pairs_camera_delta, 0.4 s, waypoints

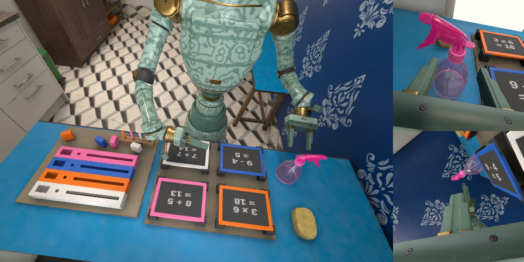R 33 57 681, 95 32 0, -9 28 95, 0. L 414 58 723, -21 94 -26, -98 -19 8, 60. Base. Camera 724, 7 -61 -79

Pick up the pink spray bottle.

R: position x=+1 y=+0 z=+0 | L: position x=-2 y=+11 z=-5 rotation rx=-0.2 ry=-0.8 rz=-0.1 | base forward=+0 left=+0 turn_left=+0.0
